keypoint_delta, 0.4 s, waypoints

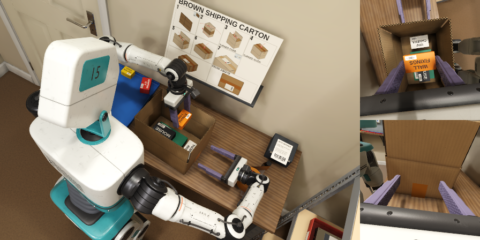R 232 1202 569, -80 24 55, 56 0 83, 100. L 100 1019 655, 17 98 -11, -55 0 -84, 75. Base. Camera 1293, 8 84 53, 100 -9 0

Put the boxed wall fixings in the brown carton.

R500500500500500500500500500 L491642506519496498509496482 B500500500
